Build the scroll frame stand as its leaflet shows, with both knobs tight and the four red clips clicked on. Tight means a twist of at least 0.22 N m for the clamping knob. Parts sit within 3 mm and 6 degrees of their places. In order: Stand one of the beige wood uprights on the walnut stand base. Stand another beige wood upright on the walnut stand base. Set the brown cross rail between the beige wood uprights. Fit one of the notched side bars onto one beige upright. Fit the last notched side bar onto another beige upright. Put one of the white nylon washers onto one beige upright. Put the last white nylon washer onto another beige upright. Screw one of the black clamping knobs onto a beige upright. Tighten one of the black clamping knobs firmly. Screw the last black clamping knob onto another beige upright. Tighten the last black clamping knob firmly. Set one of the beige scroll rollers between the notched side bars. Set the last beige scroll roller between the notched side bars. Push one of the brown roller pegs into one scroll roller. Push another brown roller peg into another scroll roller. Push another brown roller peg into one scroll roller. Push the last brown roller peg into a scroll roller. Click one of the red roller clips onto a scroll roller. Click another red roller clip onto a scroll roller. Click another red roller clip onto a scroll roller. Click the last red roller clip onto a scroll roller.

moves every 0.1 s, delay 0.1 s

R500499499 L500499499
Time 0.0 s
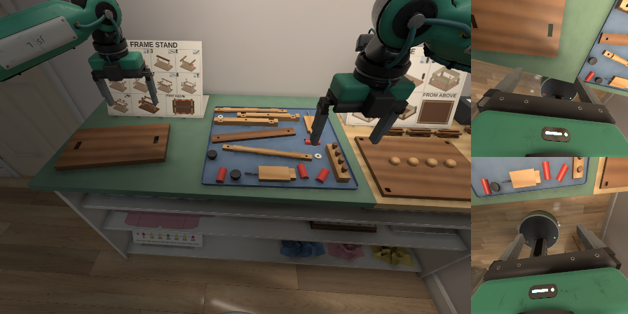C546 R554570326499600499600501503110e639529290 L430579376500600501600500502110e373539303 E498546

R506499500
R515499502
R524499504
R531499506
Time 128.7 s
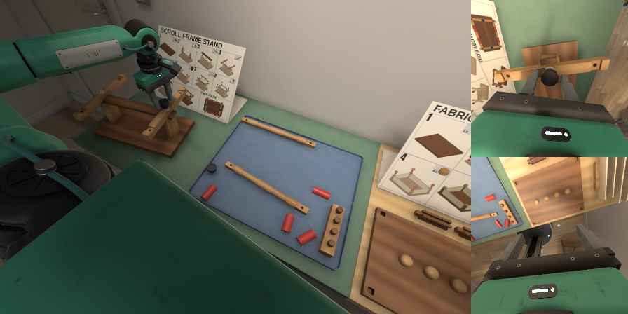C553 R625567262499600500580501440110e649533174 L439617395501600501448502415046e373552329 E537553

L500499498500443500500
L500499499500445500460
L500499499500462500460
L500499499500485500460
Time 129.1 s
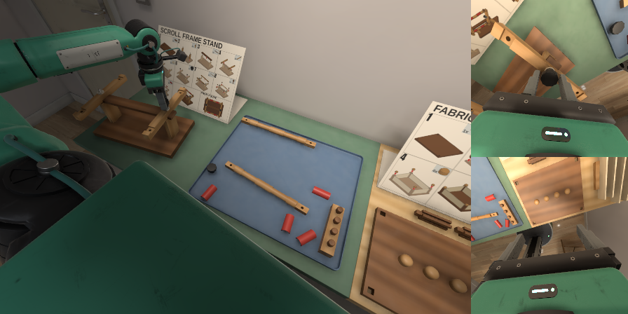C553 R625567262499600500580501440110e649533174 L440617395500600501526501403034e373552329 E537553

hold
L500499499500500500500
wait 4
L500499498500514500500
L500499498500529500500
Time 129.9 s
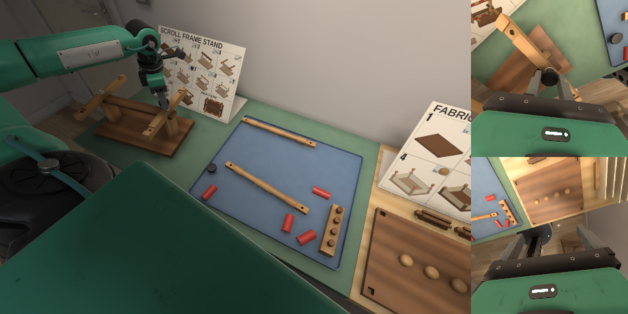C553 R625567262499600500580501440110e649533174 L440617395500600501530501405034e373552329 E537553

L500499499500541500500
L500499499499550500500
L500499499499554500500
L500499498500555500500
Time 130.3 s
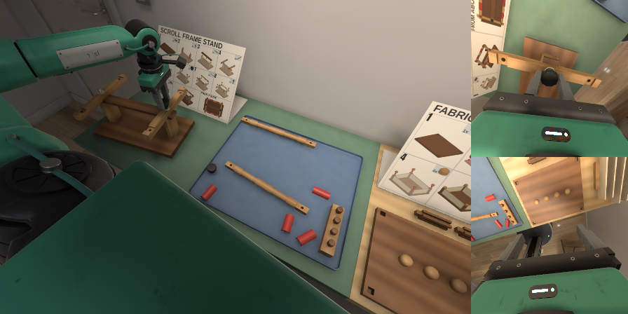C553 R625567262499600500580501440110e649533174 L440617395500600501465501406034e373552329 E537553

L500499498500555500500
L500499499500555500500
L500499499500554500500
L500499499500554500500
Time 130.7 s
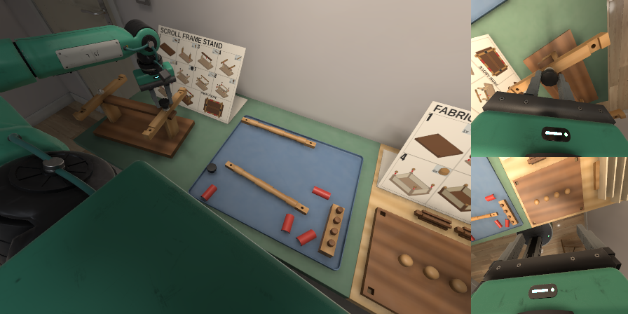C553 R625567262499600500580501440110e649533174 L440617395501600501407501462034e373552329 E537553

L500499499500555500500
L500499499500555500500
L500499499500555500500
L500499499500555500500
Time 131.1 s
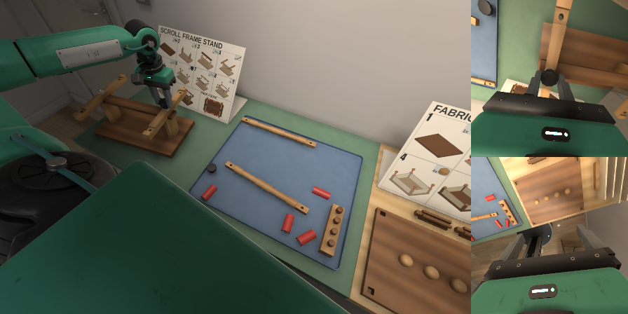C553 R625567262499600500580501440110e649533174 L440617394501600500409501542034e373552329 E537553

L500499499500555500500
L500499499500554500500
L500499499500554500500
L500499499500555499500
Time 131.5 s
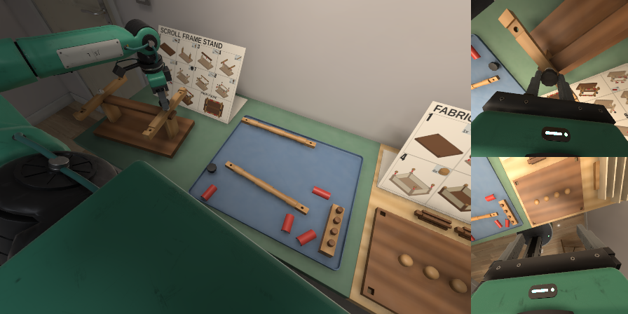C553 R625567262499600500580501440110e649533174 L440617394501600500469500595034e373552329 E537553

L500499499500555499500
L500499499500555500500
L500499498500555500500
L500499499500555500500
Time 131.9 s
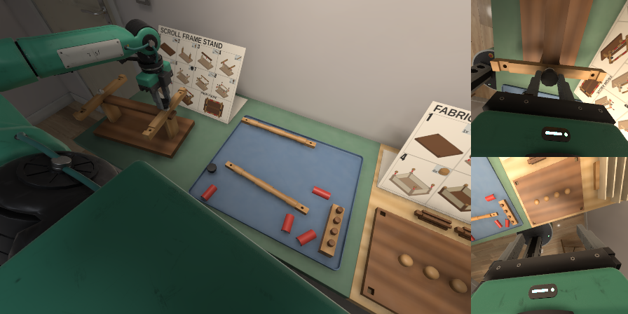C553 R625567262499600500580501440110e649533174 L440617394500600499549500587034e373552330 E537553

L500499499500554500500
L500499499500554500500
L500499499500555500500
L500499499500555500500
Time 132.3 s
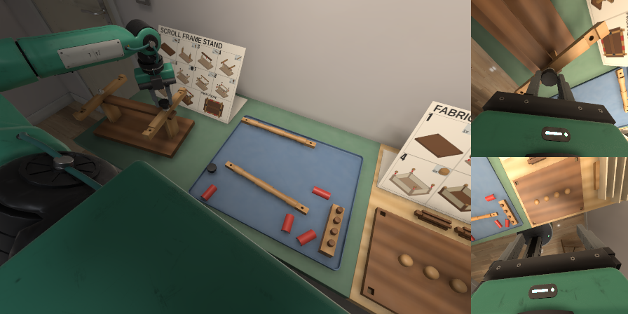C553 R625567262499600500580501440110e649533174 L440617394500600500597500523034e373552330 E537553

L500499499500555500500
L500499499500551500500
L500499499500532500500
hold
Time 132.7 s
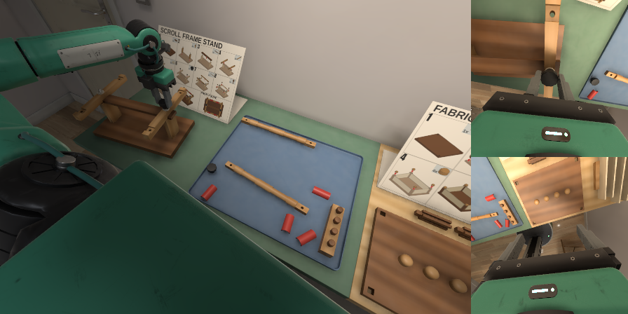C553 R625567262499600500580501440110e649533174 L440617395499600500586501450034e373551330 E537553

L500499499500502500500
hold
hold
L500499498500500500512
hold
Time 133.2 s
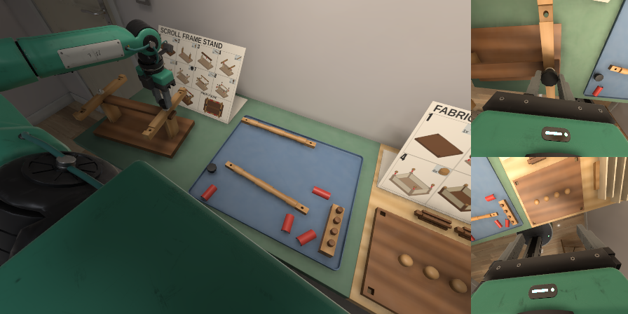C553 R625567262499600500580501440110e649533174 L440617395499600500584501446034e373551330 E537553

hold
hold
L500499499500496500500
L500499499500476500500
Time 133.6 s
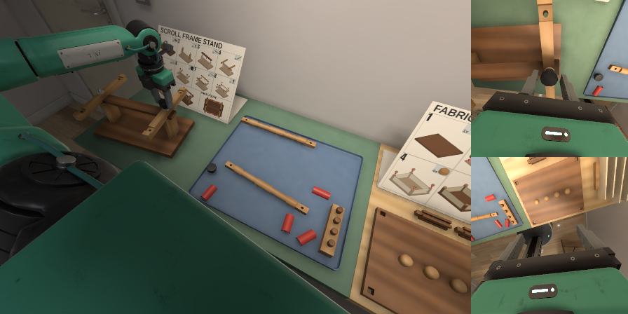C553 R625567262499600500580501440110e649533174 L440617394499600500584501446046e373551330 E537553

L500499499500454500500
L500499499500445500500
L500499499501443500500
L500499499501443500500
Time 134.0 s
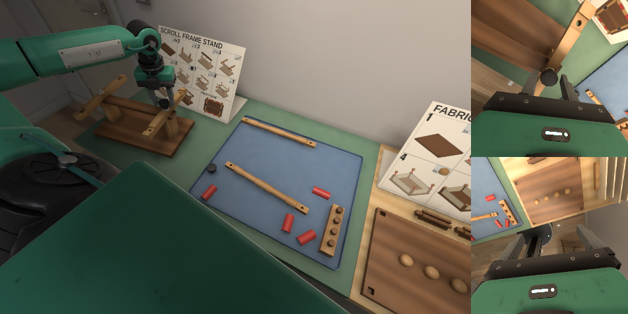C553 R625567262499600500580501440110e649533174 L440617394500600499599501510046e373551330 E537553

L500499498500443500500
L500499499500443500500
L500499499501443500500
L500498499501443500500
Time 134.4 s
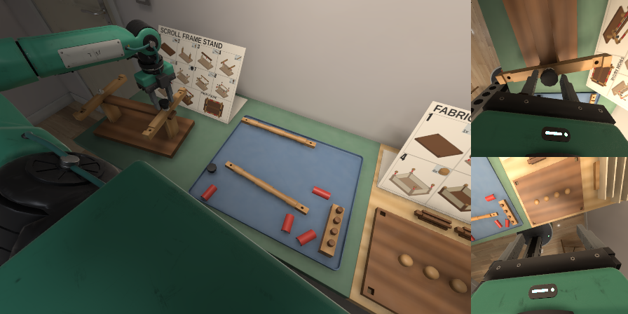C553 R625567262499600500580501440110e649533174 L440617394500600499557501582046e373551330 E537553

L500498499500443500500
L500499499500442500500
L500500498501443500500
L500499498501443500500
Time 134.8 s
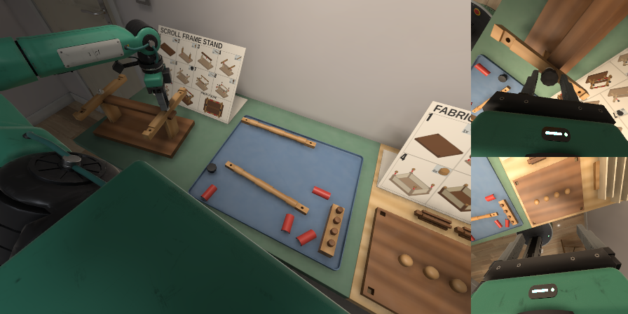C553 R625567262499600500580501440110e649533174 L440617394501600499474501597046e373551330 E537553

L499498499500443500500
L499498499500443500500
L500499499501443500500
L500499499501443500500
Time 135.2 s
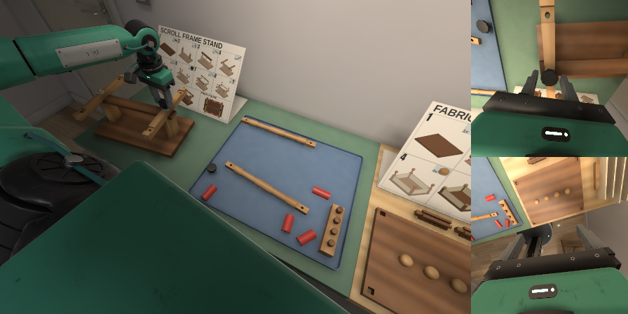C553 R625567262499600500580501440110e649533174 L440617394501600500410501544046e373550329 E537553

L500499499500443500500
L500499499500443500500
L500499499500443500500
L500499499500443500500
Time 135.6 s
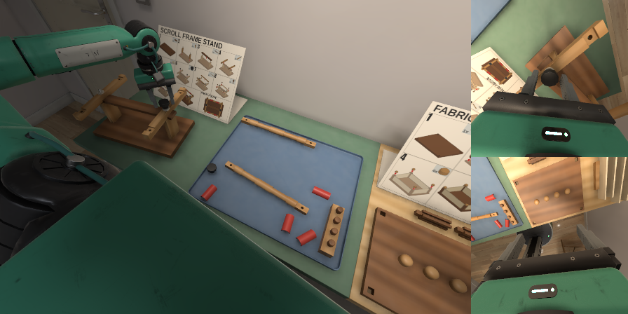C553 R625567262499600500580501440110e649533174 L440617395501600501408501460046e373550329 E537553

L500499499500443500500
L500499498500442500500
L500499498500442500500
L500499499500443501500
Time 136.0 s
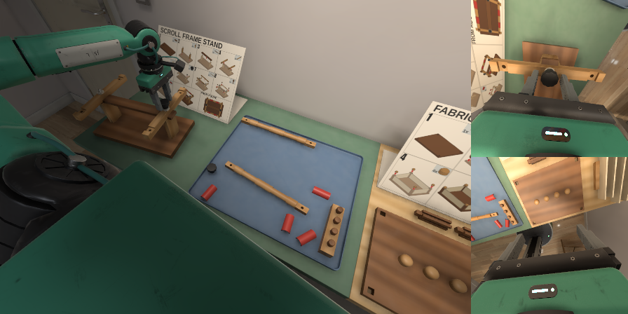C553 R625567262499600500580501440110e649533174 L440617394501600501471501404046e373550329 E537553

L500499499500447501460
L499499499500467500460
L499499499500488500464
hold
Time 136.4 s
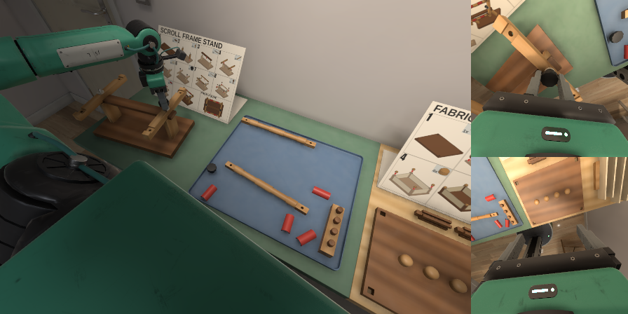C553 R625568262499600500580501440110e649533174 L440617395500600500532500405034e373550330 E537553

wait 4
L499499498
hold
hold
hold
L499499499500514500500
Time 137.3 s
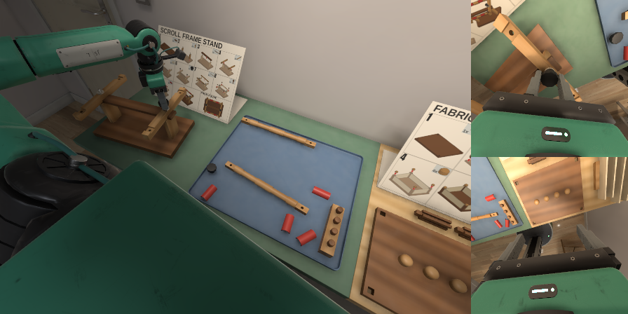C553 R625568262499600500580501440110e649533174 L439617394500600501532501405034e373550329 E537553

L499499499500529500500
L500499499500541500500
L500499499500550500500
L500499499500554500500
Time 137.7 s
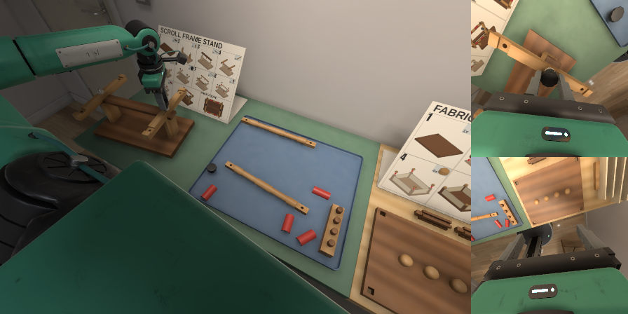C553 R625567262499600500580501440110e649533174 L439617394500600500494500400034e373550329 E537553

L500499499500555500500
L500499499500555500500
L500499499500555500500
L500499499500554500500
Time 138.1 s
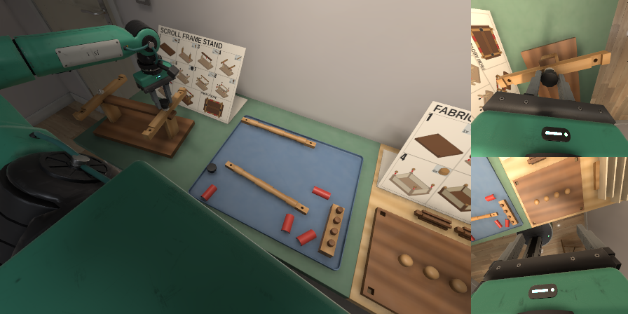C553 R625567262499600500580501440110e649533174 L439617394500600501423501436034e373550329 E537553

L500499499500554500500
L500499499500555500500
L500499499500555500500
L500499499500555500500
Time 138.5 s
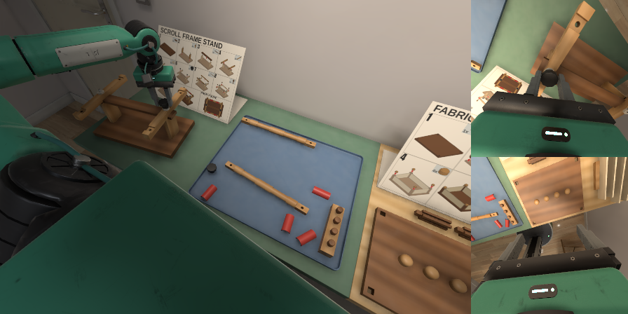C553 R625567262499600500580501440110e649533174 L440617394501600501401501513034e373550329 E537553

L500499499500555500500
L500499498500555500500
L500499498500554500500
L500499499500554500500
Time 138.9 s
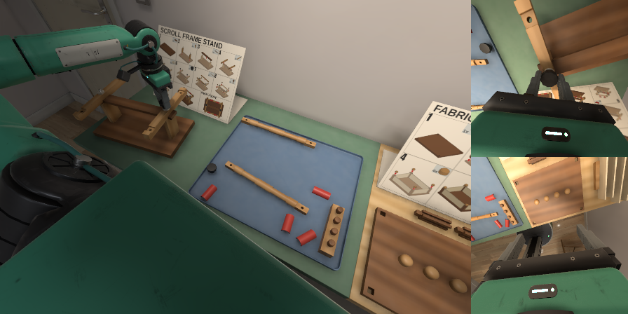C553 R625567262499600500580501440110e649533174 L440617394501600500442500582034e373550329 E537553

L500499499500555500500
L500499499500555500500
L499499499500555500500
L499499499500555500500
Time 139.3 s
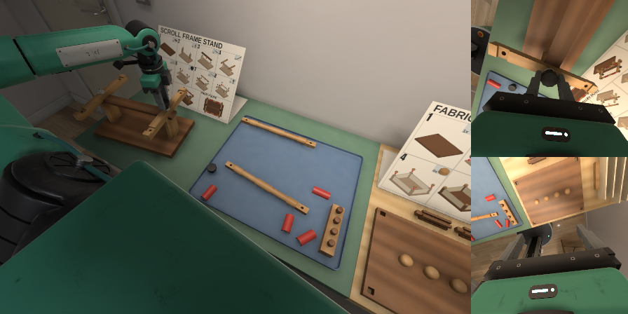C553 R625567262499600500580501440110e649533174 L440617394501600500521500598034e373550330 E537553

L500499499500554500500
L500499499500554500500
L500499498500555500500
L500499498500555500500
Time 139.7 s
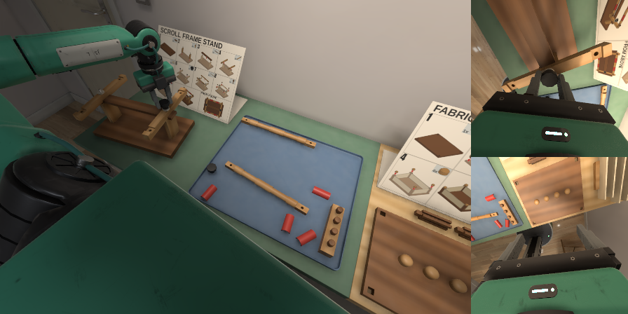C553 R625567262499600500580501440110e649533174 L439617394500600500586500552034e373550330 E537553

L500499498500555500500
L500499499500555500500
L500499499500551500500
L500499499500531500500
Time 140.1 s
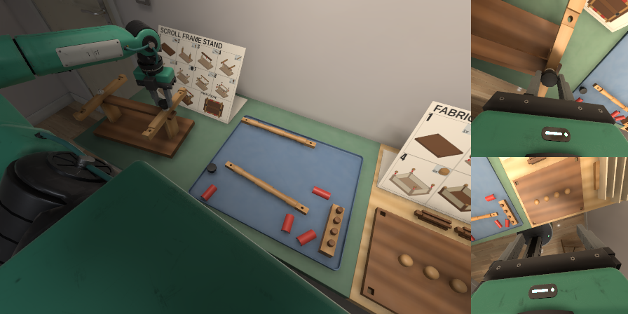C553 R625567262499600500580501440110e649533174 L439617394500600500596500472034e373549330 E537553

L500499499500511501500
hold
hold
L499499498500500500512
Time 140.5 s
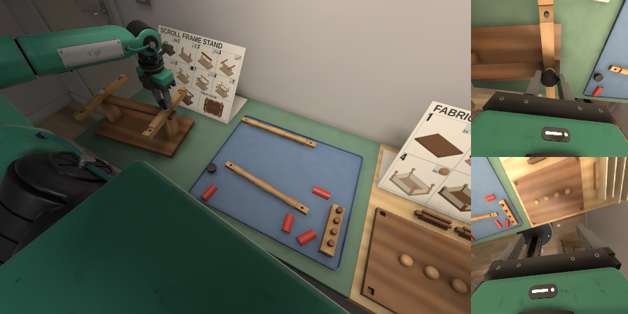C553 R625568262499600500580501440110e649533174 L440618394500600500584500446034e373550330 E537553

hold
hold
hold
L500499499500496500500
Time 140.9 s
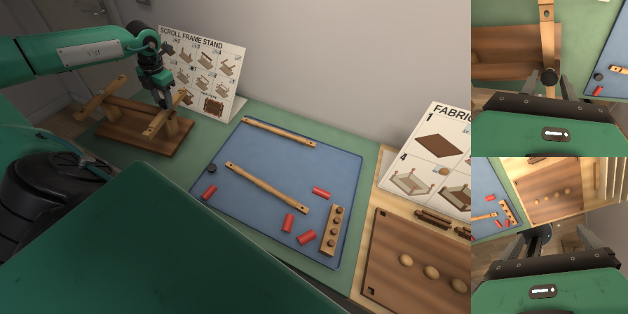C553 R625567262499600500580501440110e649533174 L439618394500600500584500446046e373550330 E537553

L500499499500476500500
L500499499501455500500
L500499499501445500500
L500499499500443500500
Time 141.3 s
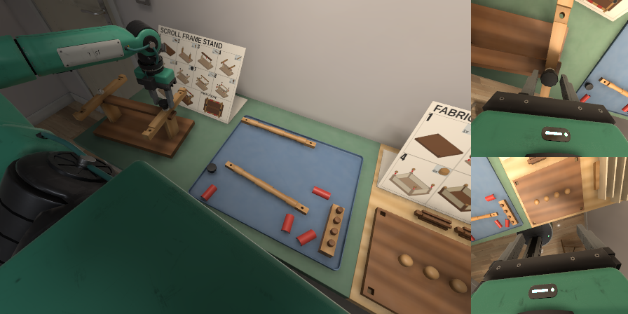C553 R625567262499600500580501440110e649533174 L439618394500600500598500478046e373550330 E537553

L500499499500443500500
L500499498500443500500
L500499498500443500500
L500498499501443500500
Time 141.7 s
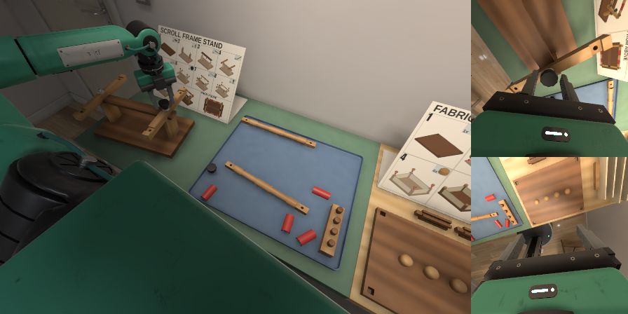C553 R625568262499600500580501440110e649533174 L439618394500600499580500560046e373550330 E537553

L499499499501443500500
L499499499500443500500
L500499499500443500500
L501499499501443500500
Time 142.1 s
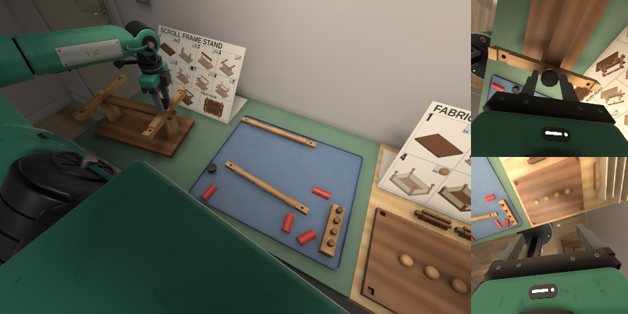C553 R625567262499600500580501440110e649533174 L439618394501600499507501600046e373549330 E537553

L500499499501443500500
L500498499500442500500
L500499499500442500500
L500499499500443500500
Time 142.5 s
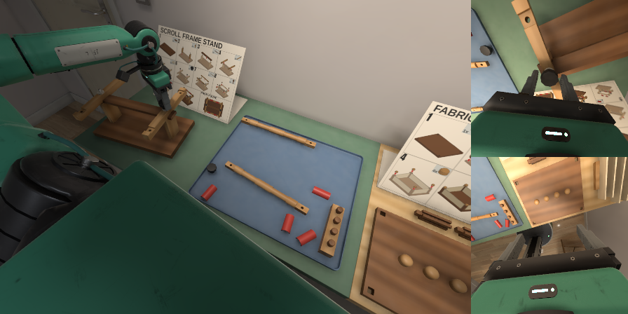C553 R625567262499600500580501440110e649533174 L439617394501600500429501570046e373549329 E537553

L500499499500443500500
L500499498500443500500
L499499498501443500500
L499499499501443501500
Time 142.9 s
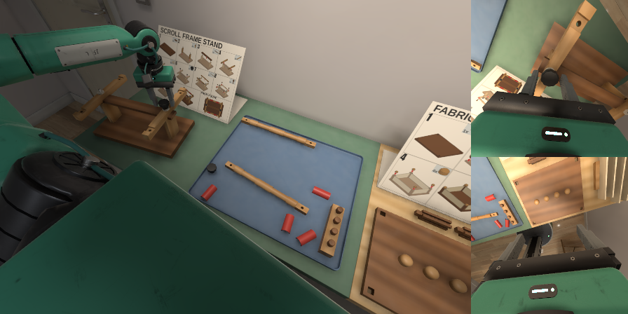C553 R625567262499600500580501440110e649533174 L440618394501600500400501491046e373548329 E537553

L500499499500443500500
L501499499500443500500
L500498499500443500500
L500499498500443500500
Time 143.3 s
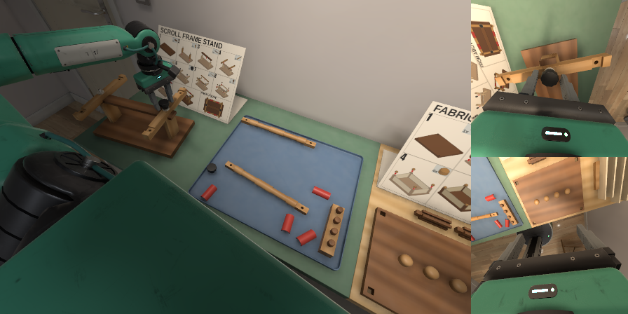C553 R625567262499600500580501440110e649533174 L439618395500600501442501419046e373548329 E537553

L499499498500443500500
L499499499500447500460
L500499499500467500460
L500499499500488500465
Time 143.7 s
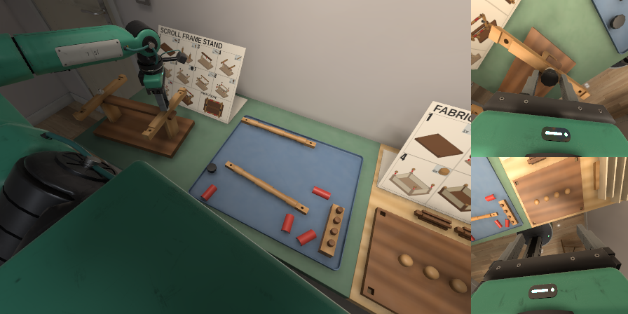C553 R625567262499600500580501440110e649533174 L439618394500600501521501402035e373548330 E537553

hold
hold
hold
L500499499500514500500
